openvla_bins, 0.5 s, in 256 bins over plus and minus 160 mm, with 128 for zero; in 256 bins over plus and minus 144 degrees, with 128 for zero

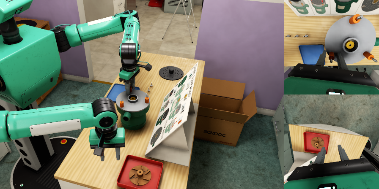R -111 217 837, 0 78 62, -100 4 -5, 42. L -58 -27 1170, 0 78 63, -46 56 -69, 36. Base. Camera 873, 1 -78 -63

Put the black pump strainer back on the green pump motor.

128 128 128 128 128 128 98 128 107 113 128 128 128 84 128 128 128
